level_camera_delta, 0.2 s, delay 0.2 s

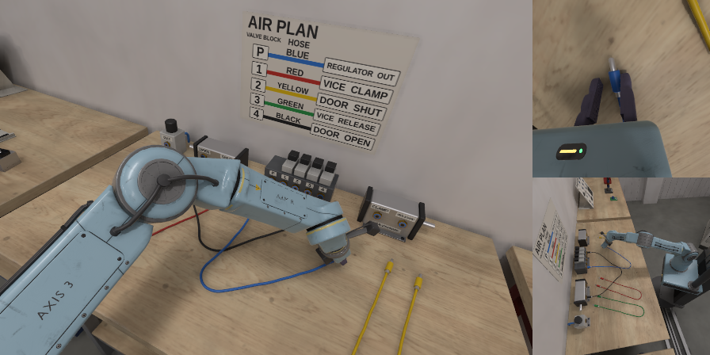R 236 554 413, 45 87 21, 45 -1 -89, 27. Base. Camera 571, 5 60 79, 100 -8 0

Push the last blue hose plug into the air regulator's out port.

R500500500500499500473 B500500500
